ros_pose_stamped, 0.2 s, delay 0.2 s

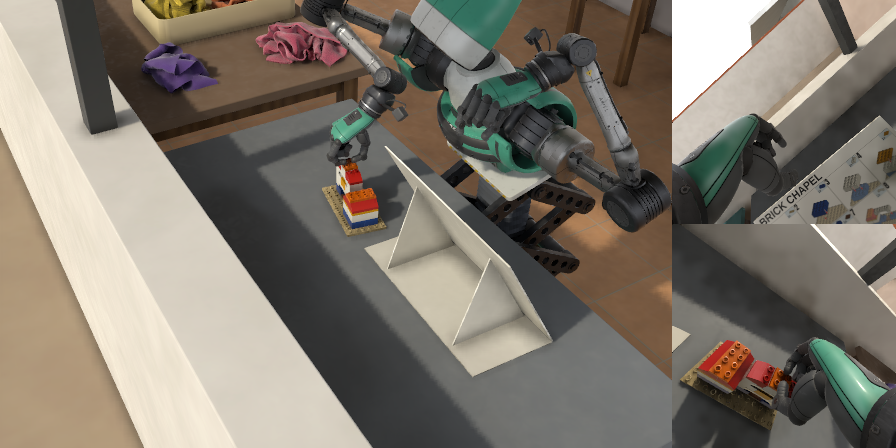R 426 -32 106, 0 1 -100, 99 -11 0, 3, tips 18 33 104, 19 60 105, 6 43 74, -10 40 66, -22 39 60. L 373 352 404, 35 -6 -93, -92 16 -36, 24, tips 15 -20 124, 15 -74 125, 6 -43 74, -10 -40 66, -21 -39 60. Base. Camera 1150 1348 1189, -35 -69 -63, -90 45 0
right_pose: {position: {x: 0.4261, y: -0.0323, z: 0.1060}, orientation: {x: -0.744, y: -0.669, z: -0.002, w: 0.002}}
right_gripper: {position: 0.0033}
right_thumb: {thumb_x: 0.0182, thumb_y: 0.0332, thumb_z: 0.1044}
right_index: {index_x: 0.0186, index_y: 0.0599, index_z: 0.1049}
right_middle: {middle_x: 0.0063, middle_y: 0.0432, middle_z: 0.0745}
right_ring: {ring_x: -0.0097, ring_y: 0.0404, ring_z: 0.0657}
right_little: {little_x: -0.0217, little_y: 0.0391, little_z: 0.0597}
left_pose: {position: {x: 0.3725, y: 0.3521, z: 0.4039}, orientation: {x: -0.633, y: 0.752, z: -0.139, w: 0.115}}
left_gripper: {position: 0.0237}
left_thumb: {thumb_x: 0.0147, thumb_y: -0.0199, thumb_z: 0.1240}
left_index: {index_x: 0.0148, index_y: -0.0738, index_z: 0.1253}
left_middle: {middle_x: 0.0061, middle_y: -0.0434, middle_z: 0.0742}
left_ring: {ring_x: -0.0103, ring_y: -0.0402, ring_z: 0.0657}
left_little: {little_x: -0.0214, little_y: -0.0392, little_z: 0.0597}
base: {forward: 0.0000, left: 0.0000, turn_left: 0.000}

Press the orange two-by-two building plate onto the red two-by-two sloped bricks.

right_pose: {position: {x: 0.4246, y: -0.0328, z: 0.0864}, orientation: {x: -0.743, y: -0.669, z: 0.004, w: 0.002}}
right_gripper: {position: 0.0136}
right_thumb: {thumb_x: 0.0161, thumb_y: 0.0272, thumb_z: 0.1084}
right_index: {index_x: 0.0164, index_y: 0.0693, index_z: 0.1113}
right_middle: {middle_x: 0.0062, middle_y: 0.0432, middle_z: 0.0742}
right_ring: {ring_x: -0.0097, ring_y: 0.0404, ring_z: 0.0658}
right_little: {little_x: -0.0215, little_y: 0.0391, little_z: 0.0591}
left_pose: {position: {x: 0.3739, y: 0.3520, z: 0.4039}, orientation: {x: -0.633, y: 0.752, z: -0.139, w: 0.115}}
left_gripper: {position: 0.0235}
left_thumb: {thumb_x: 0.0148, thumb_y: -0.0192, thumb_z: 0.1240}
left_index: {index_x: 0.0147, index_y: -0.0734, index_z: 0.1252}
left_middle: {middle_x: 0.0060, middle_y: -0.0436, middle_z: 0.0745}
left_ring: {ring_x: -0.0104, ring_y: -0.0403, ring_z: 0.0655}
left_little: {little_x: -0.0207, little_y: -0.0392, little_z: 0.0592}
